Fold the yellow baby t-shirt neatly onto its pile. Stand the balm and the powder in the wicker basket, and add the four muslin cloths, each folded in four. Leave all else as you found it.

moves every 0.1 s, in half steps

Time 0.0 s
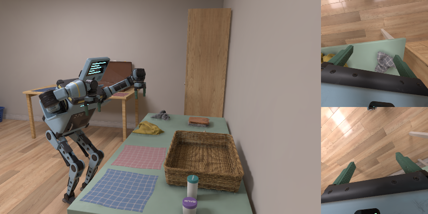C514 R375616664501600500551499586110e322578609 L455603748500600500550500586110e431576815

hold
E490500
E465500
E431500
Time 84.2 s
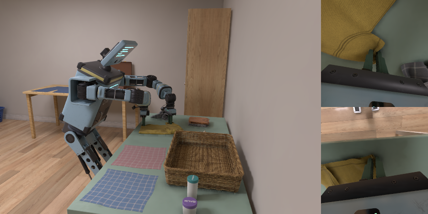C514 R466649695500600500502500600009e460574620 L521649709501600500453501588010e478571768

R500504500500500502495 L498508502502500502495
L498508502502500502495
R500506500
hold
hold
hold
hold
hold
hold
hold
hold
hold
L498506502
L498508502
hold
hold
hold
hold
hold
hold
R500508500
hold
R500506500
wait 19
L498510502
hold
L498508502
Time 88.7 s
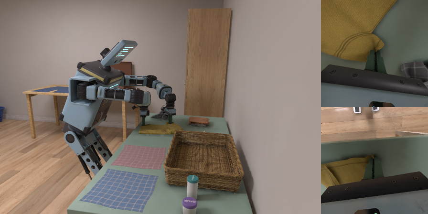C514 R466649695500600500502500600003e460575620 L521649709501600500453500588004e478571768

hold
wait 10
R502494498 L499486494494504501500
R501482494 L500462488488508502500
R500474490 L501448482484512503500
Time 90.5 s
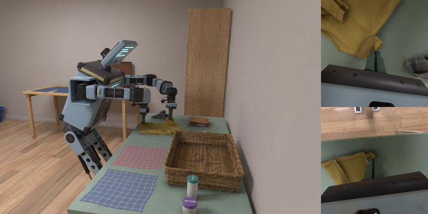C514 R466642692501600501502499600003e460570616 L521635702497599484464514592004e477568771

R500486486510500498500 L501472467498518500500
R499488484510500496500 L500476464500518500500e509486468
R499488482511500494500 L499478460502520500500e509482460
R499490480511500496500 L498480456502520498500
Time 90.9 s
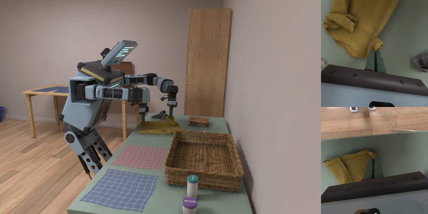C514 R466639688504600509502491600003e459569608 L521630693495599485478513597004e479565764

R498490478511500496500 L498482454502520498500
R498494478511500496500 L498490454502520500500
R499496480511500496500 L498494456502520500500
R499500480511500496500 L498500456504522497500
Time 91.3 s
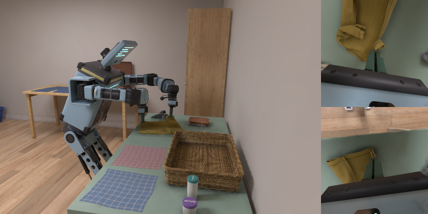C514 R466638683507598517502483598003e457570599 L520627684493599487493512599004e481565754

R499502480513500496500 L501502457504522497500
R499504480516500497500 L498504456504522497500
R499504480518500497500 L498506456504522497500
R499504480517500495500 L500510455506524497500
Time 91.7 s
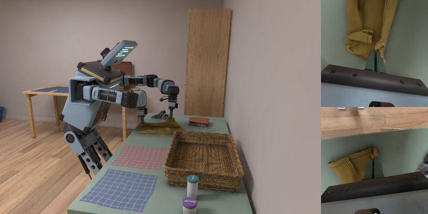C514 R466639679510595529501471596003e453572588 L520628674493599492510509599004e481566743

R499504480515500495500 L501512457506524497500
R499506482515500495500 L499514460504524497500
R499508484515500495500 L498514466504522497500
R500510486514500498500 L499518470504522497500
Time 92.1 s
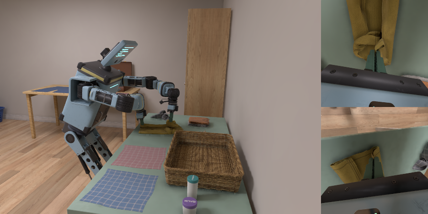C514 R466640675513591539500461592003e447576579 L520631666494600496527506596004e480568731

R500512488510500498500 L499524472504522499500
R498516488508500499500 L500534474504520499500
R498520490510500498500 L500542476504520497500e486518456
R500524490510500498500 L501548480504520497500e485522458
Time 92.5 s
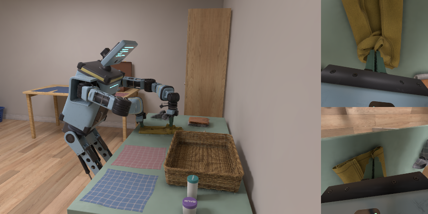C514 R466644673514588545499454589003e443580573 L520639660494600500542503591004e477572722

R501524492508498499500 L499548482504518497500e485526460
R499516496506500499500 L500532490502512500500
L501510496
R500500500
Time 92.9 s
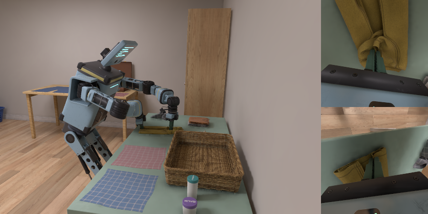C514 R466646672515586548499451587002e441583571 L520645659494600501548501588004e475576716

hold
hold
R500500500500500500506 L500500500500500500505
R500500500500500500510 L500500498500500500511
L499498496
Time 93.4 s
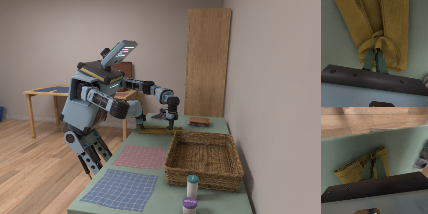C514 R466646672515586548499451587013e441583571 L520645658494600501548501588015e475576716

R500498498500500500506 L499498496500500500508
R499496496 L499498496
R499494496 L499496494
R500490488 L499482492
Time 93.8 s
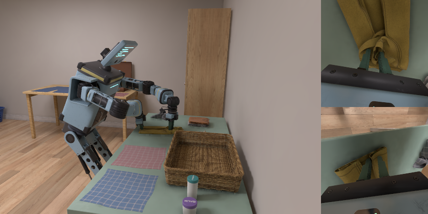C514 R466646671515586548499451587019e440582570 L520644657494600501548501588023e474576715

R498482478500500500504 L499468492500500500504
R497474468 L499458492
R496472464e479472471 L497454494500502500500
R497476468499510506500 L496460503496508499500
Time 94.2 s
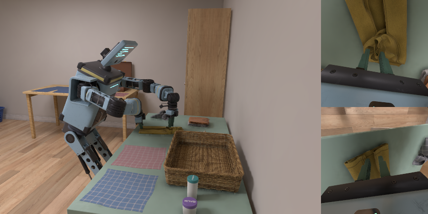C514 R465641665515586548499451587023e436578565 L520636656495600501549502587027e475571714

R495480472500520514503 L494472511493516497500
R496482476499526516500 L490476522493520497500
R496482476499526516500 L481478532492522499503
R494484477499526516500 L475478541492522499500e518476582
